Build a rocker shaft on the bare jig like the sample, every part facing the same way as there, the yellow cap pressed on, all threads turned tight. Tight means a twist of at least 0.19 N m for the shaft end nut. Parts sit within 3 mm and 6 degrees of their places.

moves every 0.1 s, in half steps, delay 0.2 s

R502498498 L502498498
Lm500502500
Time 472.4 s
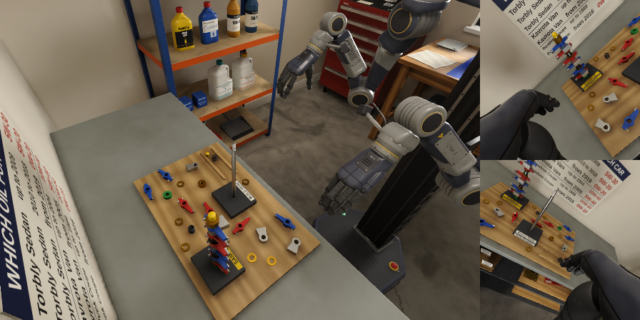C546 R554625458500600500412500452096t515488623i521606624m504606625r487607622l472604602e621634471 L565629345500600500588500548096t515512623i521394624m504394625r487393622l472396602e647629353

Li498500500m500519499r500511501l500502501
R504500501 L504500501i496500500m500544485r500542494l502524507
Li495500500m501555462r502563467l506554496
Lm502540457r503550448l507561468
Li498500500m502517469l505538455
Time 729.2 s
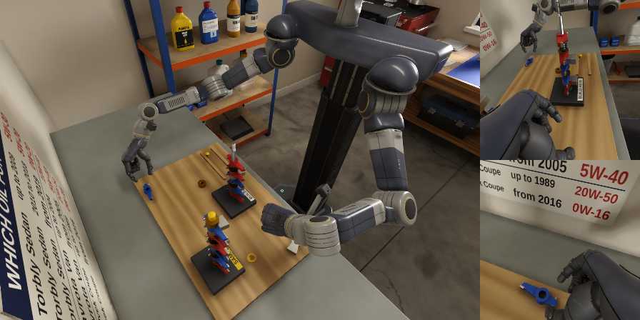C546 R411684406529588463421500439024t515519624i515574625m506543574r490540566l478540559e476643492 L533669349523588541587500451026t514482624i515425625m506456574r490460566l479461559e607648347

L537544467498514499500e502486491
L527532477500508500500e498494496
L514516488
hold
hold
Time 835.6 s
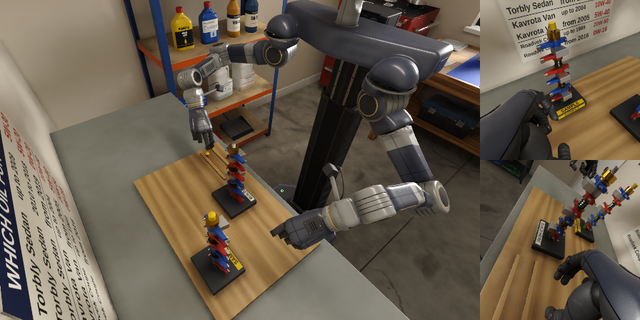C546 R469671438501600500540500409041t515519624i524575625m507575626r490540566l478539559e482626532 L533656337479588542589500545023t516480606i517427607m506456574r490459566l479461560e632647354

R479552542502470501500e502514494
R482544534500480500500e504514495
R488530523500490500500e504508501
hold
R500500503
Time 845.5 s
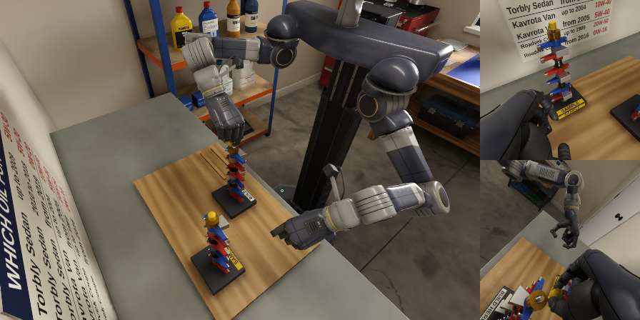C546 R496622385500600500561500421004t515533624i516559625m506545563r490543556l478542551e466593477 L533656337479588542589500545023t516480606i517427607m506456574r490459566l479461560e632647354

hold
R502498504e500510497
Re499542484
Re501564471
Re508570466
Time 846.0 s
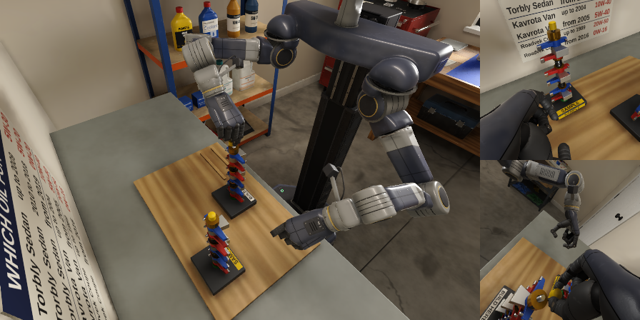C546 R496622386500600500561500421004t515533624i516559625m506545563r490543556l478542551e465594477 L533656337479588542589500545023t516480606i517427607m506456574r490459566l479461560e632647354

Re512566464
Re517562460
Re522562457
Re526556455
Re528550459
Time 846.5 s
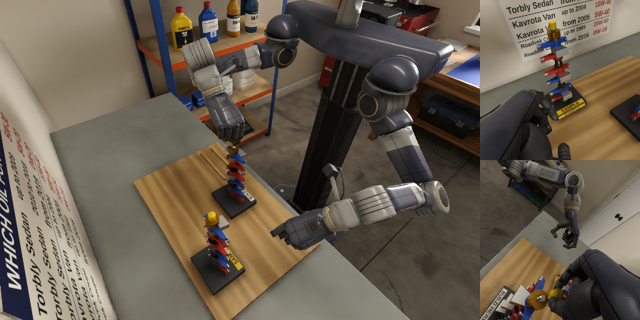C546 R496622386500600500561500421004t515533624i516559625m506545563r490543556l478542551e469616466 L533656337479588542589500545023t516480606i517427607m506456574r490459566l479461560e632647354

hold
hold
hold
R503498512
R506500519
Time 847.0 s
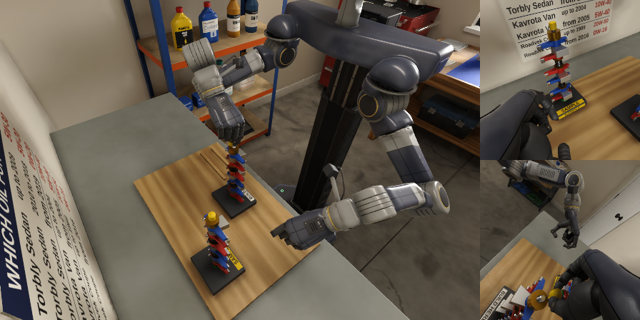C546 R496622386500600500561500421004t515533624i516559625m506545563r490543556l478542551e473622461 L533656337479588542589500545023t516480606i517427607m506456574r490459566l479461560e632647354

R507500520
R507502515
R503504510
R501506506
R500506503
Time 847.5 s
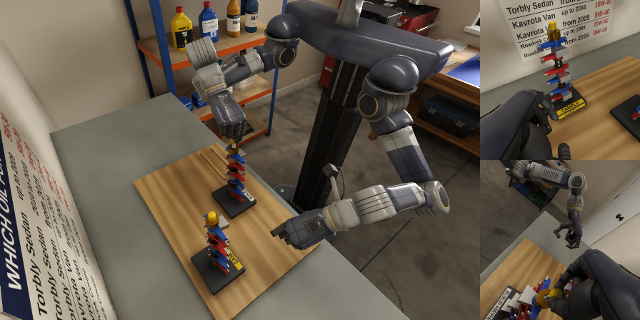C546 R497622389500600500561500421004t515533624i516559625m506545563r490543556l478542551e472623463 L533656337479588542589500545023t516480606i517427607m506456574r490459566l479461560e632647354

R502506501
R502506504
R502508504
R500508503
R500508503
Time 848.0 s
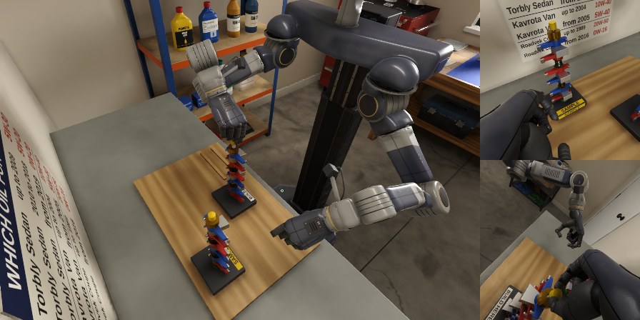C546 R497625389500600500561500421004t515533624i516559625m506545563r490543556l478542551e473625464 L533656337479588542589500545023t516480606i517427607m506456574r490459566l479461560e632647354

hold
R500502503
hold
hold
Rt501515495i502486495
Rt501505499i501495499
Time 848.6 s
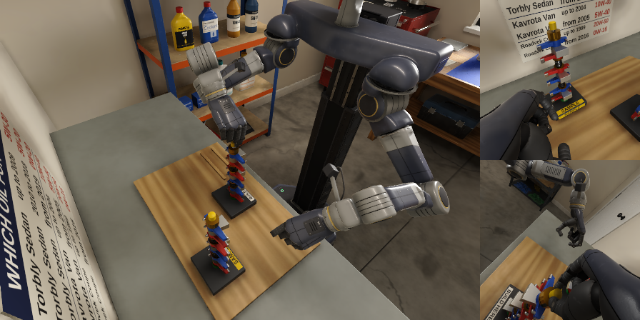C546 R497626389500600500561500421004t515533624i516559625m506545563r490543556l478542551e473626464 L533656337479588542589500545023t516480606i517427607m506456574r490459566l479461560e632647354

R500498503t500499500i500501500
Rt500498500i500502500
Rt500497500i500503500
Rt500496500i499504500
Rt500493500i499507500m500498503r500498504l500500503
Rt500495500m500497505r500499504l500499503
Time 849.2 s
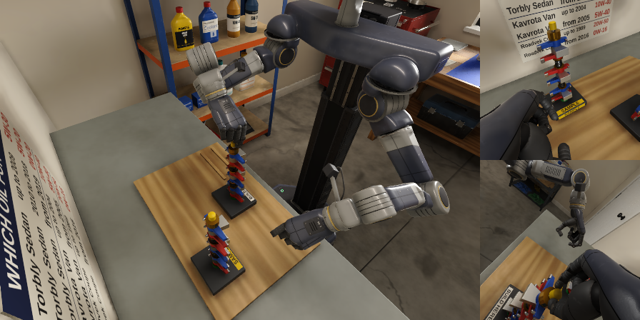C546 R497626389500600500561500421009t515530624i516562626m506545563r490543556l478542551e473626464 L533656337479588542589500545023t516480606i517427607m506456574r490459566l479461560e632647354

Rm500499507r500498507l501498506
hold
R499496504m500500504r500500504l500500503
R496484509m500500502r500500502l500500502
R490472513m500500502r500500502
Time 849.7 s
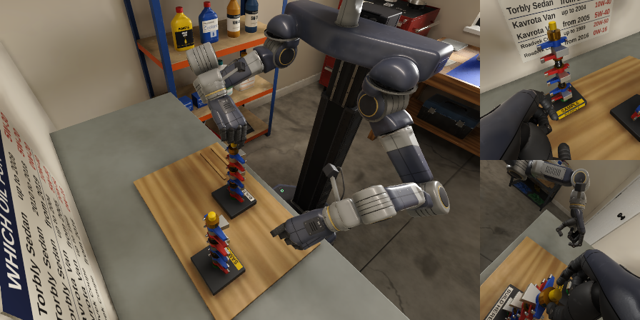C546 R497626389500600500561500421016t515525624i515569626m506543570r490540563l479540557e473626464 L533656337479588542589500545023t516480606i517427607m506456574r490459566l479461560e632647354

R481476519m500500502e489480512
R475488524r500500501l500499501e484480528
R481498519m500501502r500500501e489488522
hold
hold
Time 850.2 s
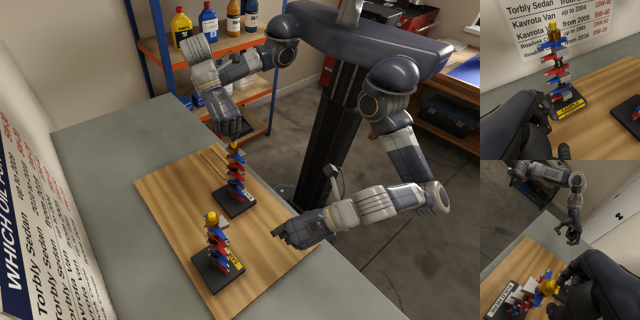C546 R493621393500600500561500420016t515524624i515569626m507542573r490540565l478539559e471622467 L533656337479588542589500545023t516480606i517427607m506456574r490459566l479461560e632647354

hold
hold
R502502504
R502506504
R500512503
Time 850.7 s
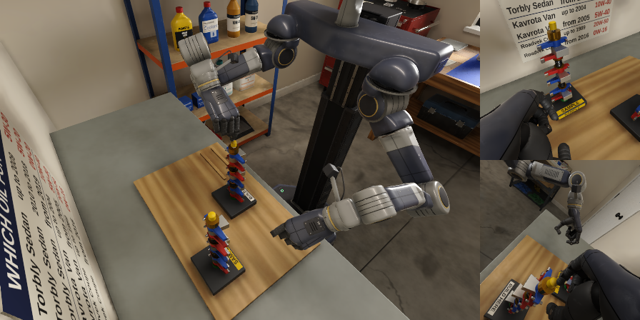C546 R493622393500600500561500421017t515524624i515569626m507543574r490540566l478539559e470622468 L533656337479588542589500545023t516480606i517427607m506456574r490459566l479461560e632647354

R500520503
R500528503i500501500
R499534504
R496534505
Ri500504502
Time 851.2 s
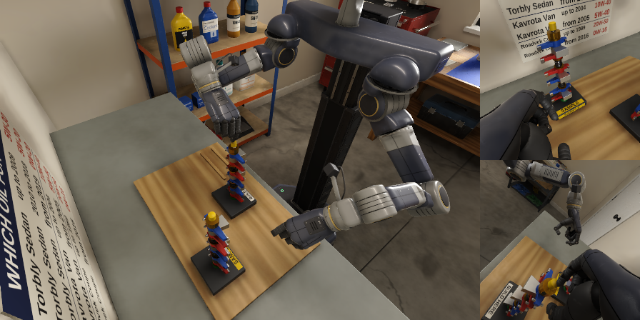C546 R493623393501600497561497420016t515524624i515567624m507543574r490540566l478539559e471625469 L534656337478588542589500545023t516480606i517427607m506456574r490459566l479461560e632647354

Ri500505502
hold
R498530506i500506503
R498520506i500507503
R498508506
R499500504i501507502
